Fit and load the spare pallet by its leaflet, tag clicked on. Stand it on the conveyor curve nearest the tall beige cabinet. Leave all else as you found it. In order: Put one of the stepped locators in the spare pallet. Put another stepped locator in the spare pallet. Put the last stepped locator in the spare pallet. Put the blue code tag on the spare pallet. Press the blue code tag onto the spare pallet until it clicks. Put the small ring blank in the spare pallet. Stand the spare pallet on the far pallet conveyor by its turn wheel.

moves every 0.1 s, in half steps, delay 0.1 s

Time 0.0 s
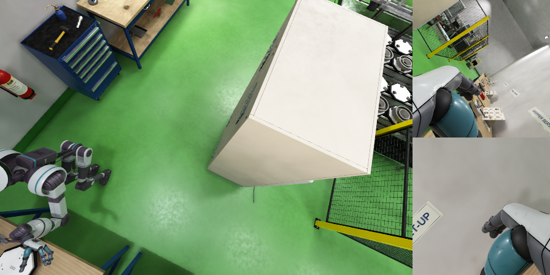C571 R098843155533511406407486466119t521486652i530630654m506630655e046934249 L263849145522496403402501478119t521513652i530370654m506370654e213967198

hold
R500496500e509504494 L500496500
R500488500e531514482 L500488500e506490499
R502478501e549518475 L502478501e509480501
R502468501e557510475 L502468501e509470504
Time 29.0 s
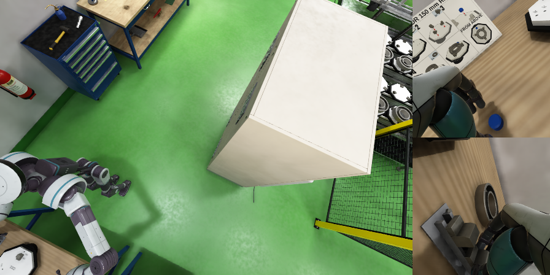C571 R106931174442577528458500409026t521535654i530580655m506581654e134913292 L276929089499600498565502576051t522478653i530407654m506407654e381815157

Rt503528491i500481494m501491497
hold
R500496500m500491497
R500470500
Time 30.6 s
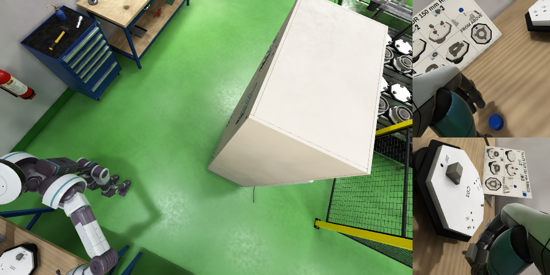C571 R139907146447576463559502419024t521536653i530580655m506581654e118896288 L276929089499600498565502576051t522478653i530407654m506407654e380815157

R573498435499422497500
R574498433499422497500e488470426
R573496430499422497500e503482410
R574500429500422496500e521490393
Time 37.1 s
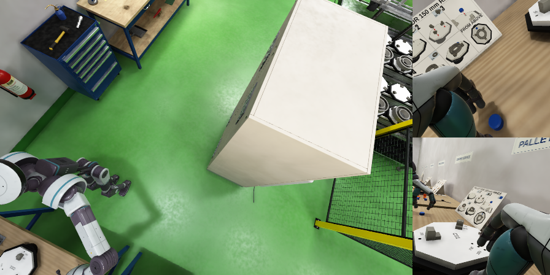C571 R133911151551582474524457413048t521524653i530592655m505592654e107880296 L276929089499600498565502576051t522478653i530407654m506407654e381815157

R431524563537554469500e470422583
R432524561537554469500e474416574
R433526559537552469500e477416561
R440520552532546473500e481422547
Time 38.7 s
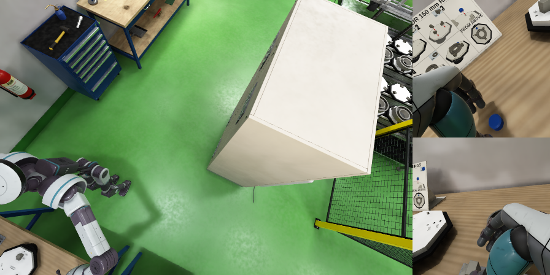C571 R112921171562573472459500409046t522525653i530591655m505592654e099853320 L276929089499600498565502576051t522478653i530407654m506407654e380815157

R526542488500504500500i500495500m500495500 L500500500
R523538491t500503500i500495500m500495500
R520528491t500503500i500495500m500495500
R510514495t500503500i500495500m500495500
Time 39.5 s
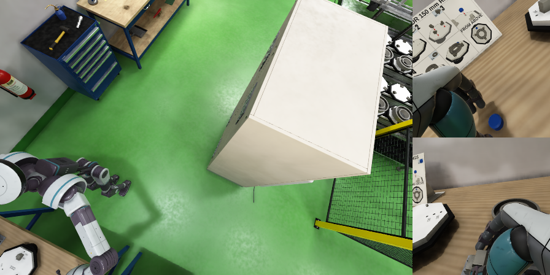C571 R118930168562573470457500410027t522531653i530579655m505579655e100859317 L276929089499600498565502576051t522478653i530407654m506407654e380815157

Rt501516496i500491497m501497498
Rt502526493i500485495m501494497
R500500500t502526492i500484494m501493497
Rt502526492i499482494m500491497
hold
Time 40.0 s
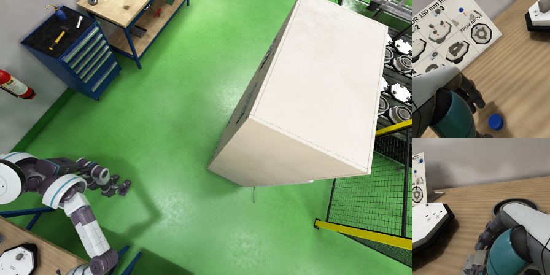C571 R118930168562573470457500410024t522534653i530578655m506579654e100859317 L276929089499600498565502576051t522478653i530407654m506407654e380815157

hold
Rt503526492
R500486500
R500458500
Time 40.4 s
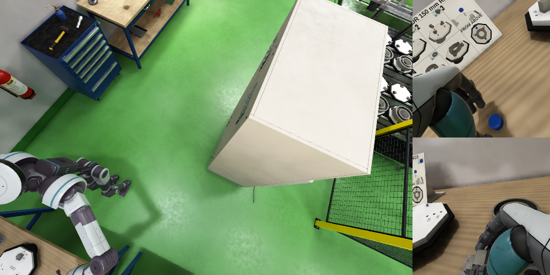C571 R118930168562573470457500410024t521534653i529578655m506579654e100859317 L276929089499600498565502576051t522478653i530407654m506407654e380815157

R504424493500498500500
R513396480500494500500
R529402455500486500500
R546428420500476500500e500538419
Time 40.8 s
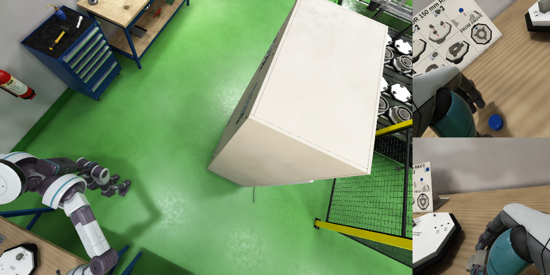C571 R120914166562573472459500409024t521534653i529578655m506579654e098854318 L276929089499600498565502576051t522478653i530407654m506407654e380815157

R561464397502468501500
R567478384500466500500
R570488383500466500500
R572494384500468500500
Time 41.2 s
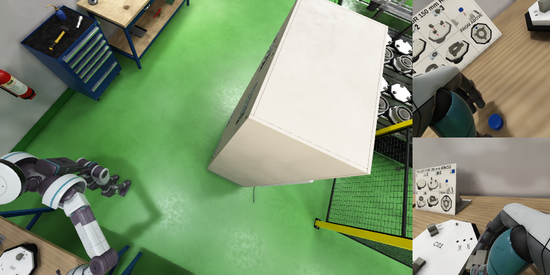C571 R130906148566573485477500403024t521534653i529578655m506579654e100865296 L276929089499600498565502576051t522478653i530407654m506407654e380815157

R571496386499468502500e540538345
R569502389499468502500e546524347
R554516411500474500500e546518377
R534534443500486500500e537518424
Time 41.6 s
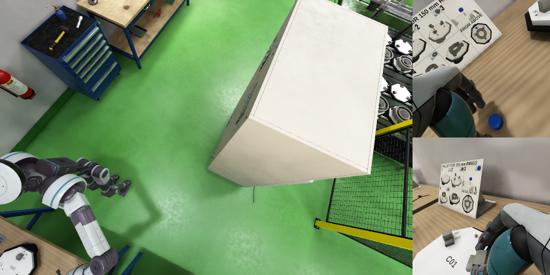C571 R147906123568573503504500400024t521534653i529578655m506579654e108874264 L276929089499600498565502576051t522478653i530407654m506407654e380815157

R514538478499494502500e521516471
R502520497e509510494
Re501502503
R499498502
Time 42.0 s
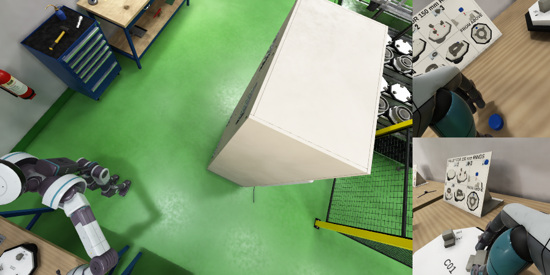C571 R150912118568573506509500400024t521534653i529578655m506579654e114877253 L276929089499600498565502576051t522478653i530407654m506407654e381815157

hold
hold
hold
R498496499
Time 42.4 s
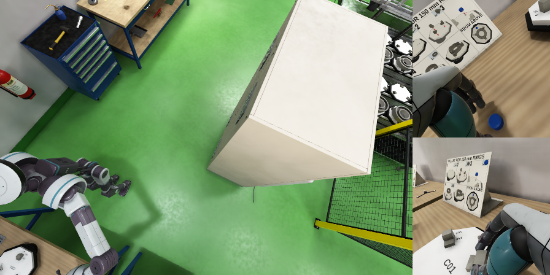C571 R150912118568573506509500400024t521534653i529578655m506579654e114877253 L276929089499600498565502576051t522478653i530407654m506407654e381815157

hold
hold
hold
hold
R502504501
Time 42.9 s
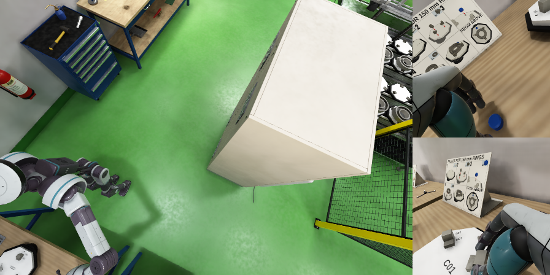C571 R150912118568573506509500400024t521534653i529578655m506579654e114877253 L276929089499600498565502576051t522478653i530407654m506407654e381815157

R502508501
R503510502
R502510501
R502508501500502500500
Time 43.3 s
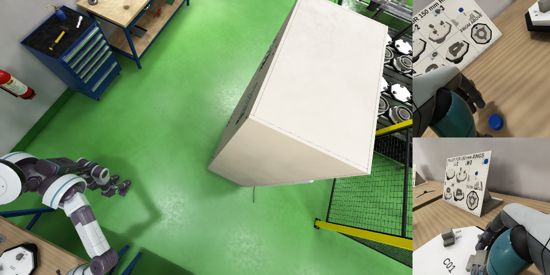C571 R150914118568573506509500400024t521534653i529578655m506579654e114878253 L276929089499600498565502576051t522478653i530407654m506407654e381815157

R503506499
R503504499
R502506497
R501508498
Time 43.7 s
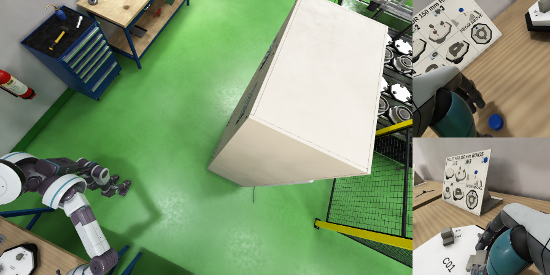C571 R151915118568573505508500400024t521534653i529578655m506579654e114879254 L276929089499600498565502576051t522478653i530407654m506407654e381815157

R500510500
R499510502
R499510502
R499510502
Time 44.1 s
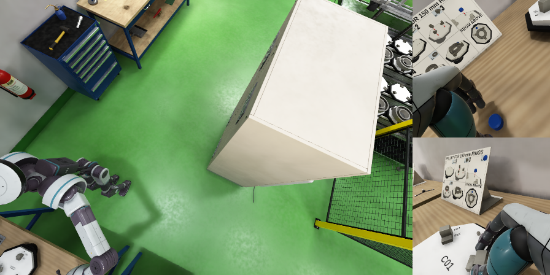C571 R151918118568573505508500400024t521534653i529578655m506579654e115880254 L276929089499600498565502576051t522478653i530407654m506407654e381815157

R500510500
R500510500
R500510500
R499508502
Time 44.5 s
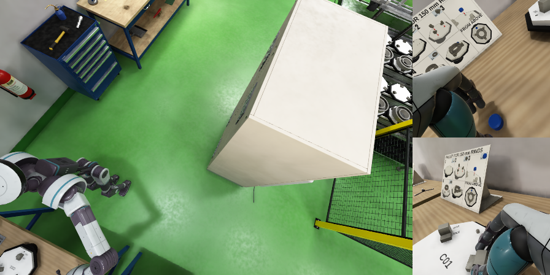C571 R151919118568573505508500400024t522534653i529578655m506579654e116881253 L276929089499600498565502576051t522478653i530407654m506407654e381815157

hold
R500508500
hold
Rt503525493i500483494m500492497
R500510500t501512498i500492498m500496499
Rt499500500i499500500m500499500
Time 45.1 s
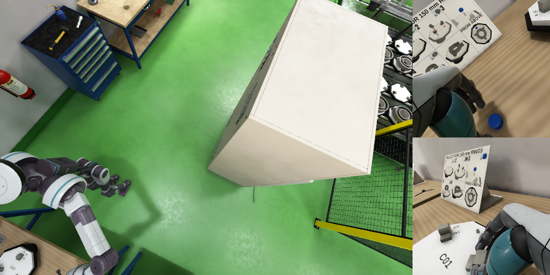C571 R150920118568573505508499400024t522534653i530578655m506578654e116881253 L276929089499600498565502576051t522478653i530407654m506407654e380815157

Rt500499500i500501500m500501500
R502512501i500501500
Ri500501500m500502501
Rt500499500i500501500m500503501
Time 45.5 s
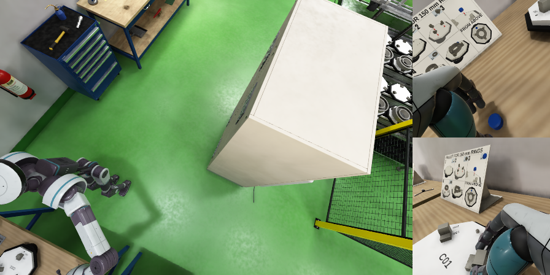C571 R151920117568573505508499400028t522531653i529580655m506579653e116881253 L276929089499600498565502576051t522478653i530407654m506407654e380815157

R494494501t500496499i500506499m499508501
R483466501t499491499i500511499m499513501
R464446508509512497500t499490500i500512500m499516501e474464514
R445444522519530493500t500495500m500508500e458452540
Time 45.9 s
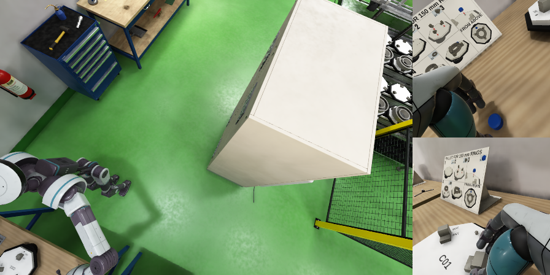C571 R148916117568573505507500400042t522525652i529588654m506589654e115880254 L276929089499600498565502576051t522478653i530407654m506407654e381816157

R433464538530546491500t500499501m500502500
R431482544534556488500
R432492547536560488500
R435496546536560488500
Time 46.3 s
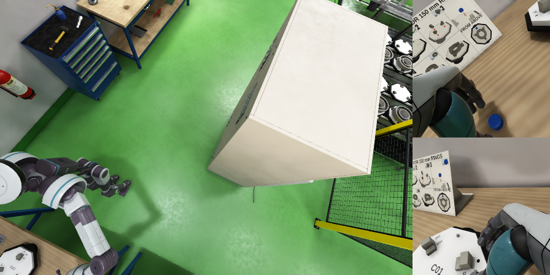C571 R137909124572569498479518404051t521522653i529593655m505594654e106871264 L276929089499600498565502576051t522478653i530407654m506407654e381815157

R435496546538560489500i501500500
R435496546538560489500
R435496546538560489500
R435494546539560487500
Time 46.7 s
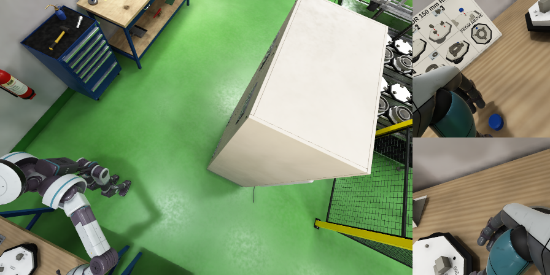C571 R122908134574565481442547434050t521523653i530593655m505593654e100862276 L276929089499600498565502576051t522478653i530407654m506407654e381815157

R435494546539562487500e483462522
R438496545538560489500e488464516
R439494544538560489500e490470508 L491506503
R437492543538558489500 L477510507e493522493
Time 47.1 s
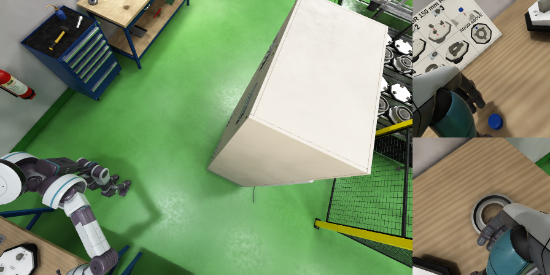C571 R108907143568565467427565478050t521523653i530593655m505593654e097855282 L276929089499600498565502576051t522478653i530407654m506407654e381815157

R444498540535554489500 L473524509e491534492
R453496532530544491500 L481530504
R469492518520528494500 L490522501
R489502510511512498500 L498518503
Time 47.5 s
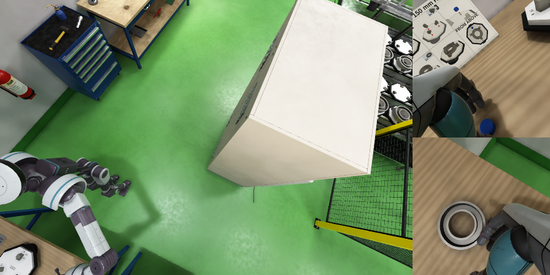C571 R097906149560568458431571516050t521523653i530593655m505593654e096851283 L271932090499600498565502576051t522478653i530407654m506407654e379820155

R502502501 L499504502501500503500
hold
L502500501
hold
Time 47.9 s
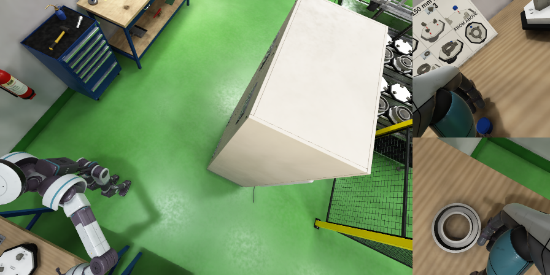C571 R096906151558570458433570523050t521523653i530593655m505593654e096850282 L271935091498600498565503576051t522478653i530407654m506407654e378821155

hold
hold
L502502501
L503502502
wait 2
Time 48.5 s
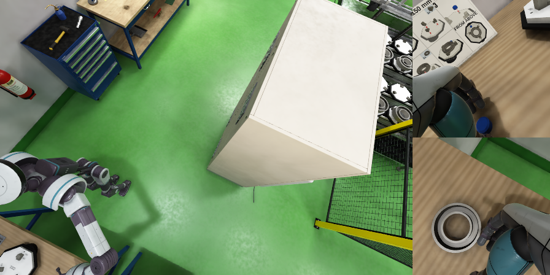C571 R096906151559570459433570523050t521523653i530593655m505593654e096850282 L271935091498600499565502576051t522478653i530407654m506407654e378822155

hold
L498504499t500496500i500503500m500503500
L498508499i500502500m500501500
L500510500t500488498i500507499m500504499
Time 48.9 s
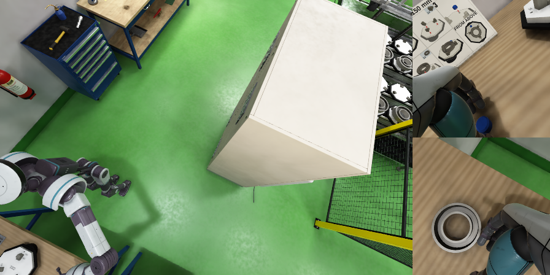C571 R096906151559570459433570523050t521523653i530593655m505593654e096850282 L271935091498600499565502576047t522476653i530408654m506408654e378822155

L500510500t500499500i500501500m500501500
L500508500t500495500i500504500m500502500
L500508500t500504501i500498501m500500501
L500500500t500504500
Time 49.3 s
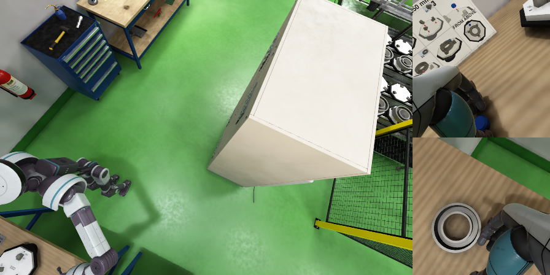C571 R096906151559570459433570523050t521523653i530593655m505593654e096850282 L271937091498600499565502576039t522470653i530412654m506410654e378823155

Lt500505500i500498500
Lt500505501
Lt500501501
hold
hold
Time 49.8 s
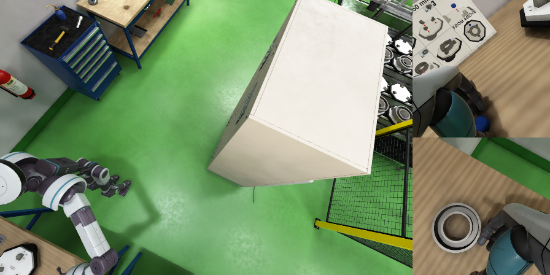C571 R096906151559570459433570523050t521523653i530593655m505593654e096850282 L271937091498600499565502576044t522474653i530410654m506410655e378823155

L502500501t499498500i500501500m500502500
L503500502t500495500i500505500m500505500
Lt500494500m500505500
Lt500494500i500505500m500505500
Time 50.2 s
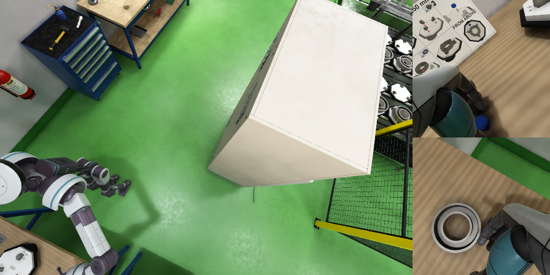C571 R096906151559570459433570523050t521523653i530593655m505593654e096850282 L271937091498600499565502576042t522473654i530411654m506411655e378823155

L499500502t500495500i500505500m500505500
Lt500495500i500505500m500505500
Lt500495500i500505500m500506500
Lt499495500i500505500m500506500
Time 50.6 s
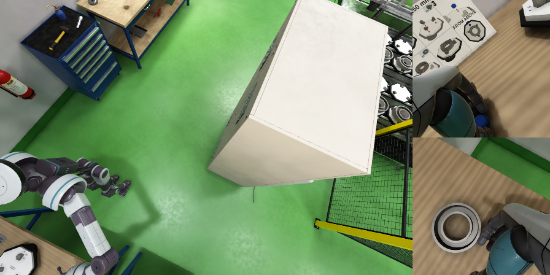C571 R096906151559570459433570523050t521523653i530593655m505593654e096850282 L272937092498600499565502576027t522465654i530419655m506419655e379823155

Lt499500499i500505500m500500499
Lt500496499i500501500m500502499
Lt501489497i500503498m500503498
Lt501485496i500506497m500505498
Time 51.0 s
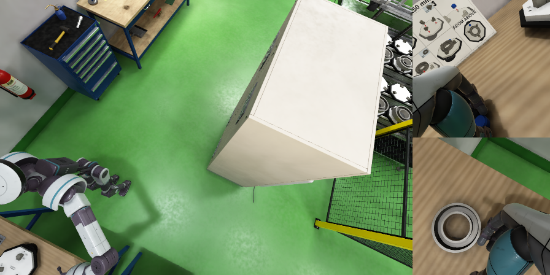C571 R096906151559570459433570523050t521523653i530593655m505593654e096850282 L272937092498600499565502576024t521465654i530422655m506420655e379823155

Lt501489497i500505498
hold
hold
L500488500
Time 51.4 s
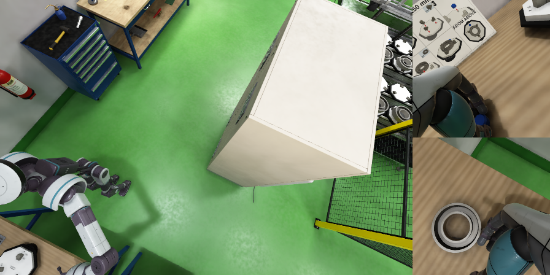C571 R096906151559570459433570523050t521523653i530593655m505593654e096850282 L272937092498600499565502576021t522462653i530422654m505420654e379823155

L497474501
L480458501
L460448503
L434428503t500490498i500505499e471466479
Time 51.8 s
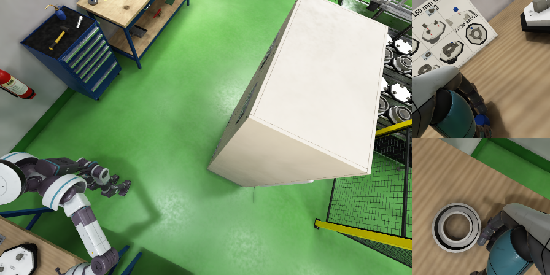C571 R096906151559570459433570523050t521523653i530593655m505593654e096850282 L270932092498600498564503576021t522462653i530422654m505421654e379821156

L417410504501502498500e456456472
L401408506501504498500e443454466
L391416506500506500500e431456463
L382438510500510500500i499505499e418466457
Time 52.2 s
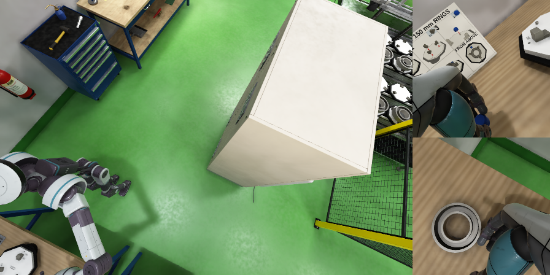C571 R096905151559570459433570523050t521523653i530593655m505593654e096850282 L254915092498600499565502576021t522462653i530422654m505420654e371813151

L374448507498516499500e407470457
L370470507499520497500e393478455
L364482505500522500500e388482459
L364498508500522500500e382492462
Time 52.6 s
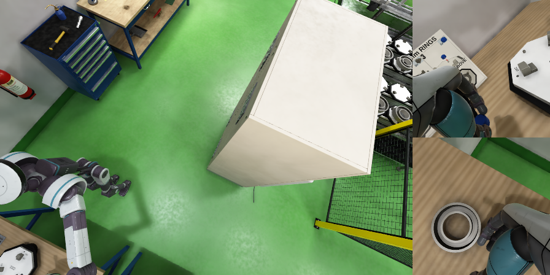C571 R096906151559570459433570523050t521523653i530593655m505593654e096850282 L229904094499600498573502569021t522462653i530422654m505421654e352807142

L364502508499524502500t500489497i500506498e380498468
L363502507499524502500t500488497i500507498m501506499e380502475
L364506508499524502500t500486496i500508497m501506498e381510481
L364506508499524502500e378516486
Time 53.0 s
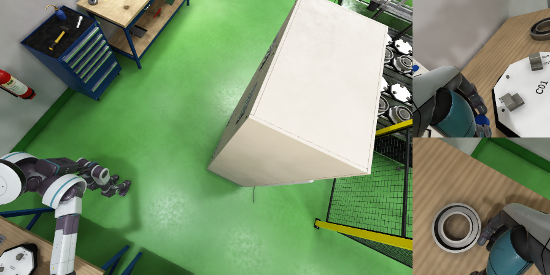C571 R096906151559570459433570523050t521523653i530593655m505593654e096850282 L201904095499600499583501555021t522462653i530422654m506421655e327805135

L365508506499524502500e381524493
L368512506499524502500e384536499
L382526505497522501500e394550503
L421544504497514501500e424552504
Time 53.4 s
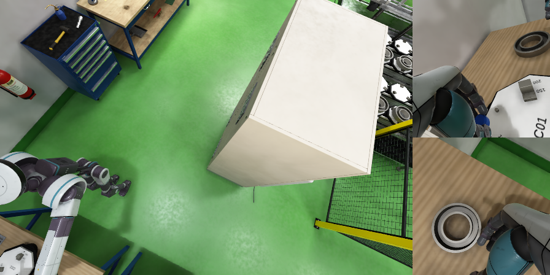C571 R096906151559570459433570523050t521523653i530593655m505593654e096850282 L173906097499600500592501540020t522462653i530422654m506421655e302810133

L464556501499506502500e460544503
L492538497
hold
Lt500488497i499506499
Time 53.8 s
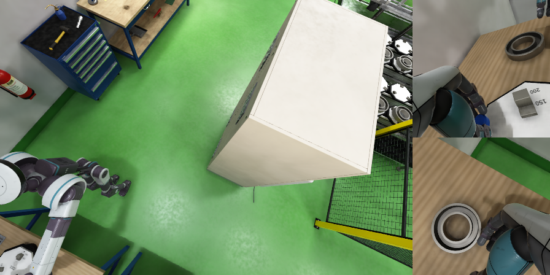C571 R096906151559570459433570523050t521523653i530593655m505593654e096850282 L162914098499600500594501534020t522462653i530422654m506420655e290819134

Lt499491497i500504499m500505498
hold
L501506498i500505499
L506508499
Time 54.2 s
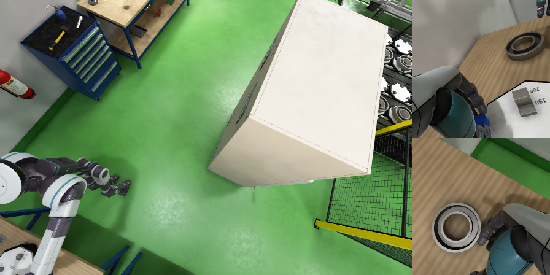C571 R096906151559570459433570523050t521523653i530593655m505593654e096850282 L162915098498600499594502534021t522462653i530422654m506421655e291819134

L507510500
L507510500
L506510502
L504512500
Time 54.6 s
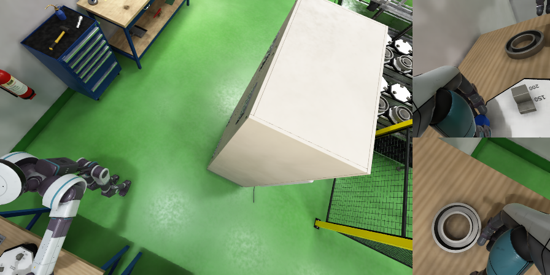C571 R096906151559570459433570523050t521523653i530593655m505593654e096850282 L163916098498600499594502534021t522463653i530422654m506420655e291820134

L501510498
L498510496
L497508498
L500508500
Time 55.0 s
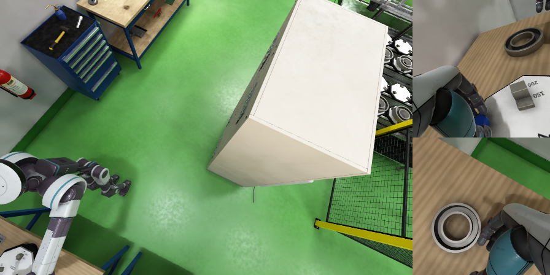C571 R096906151559570459433570523050t521523653i530593655m505593654e096850282 L163919098498600499594502534021t522463653i530422654m506420655e291821134

L502508501
L502512501t500489497i499505498
L500514500t501487497i499506498m501506498
L500500500t501486497i499507498
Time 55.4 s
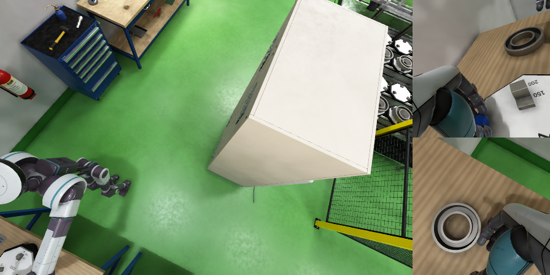C571 R096906151559570459433570523050t521523653i530593655m505593654e096850282 L163920098498600499594502534021t522463653i530423654m506421654e291822134

hold
Li500507498
hold
hold
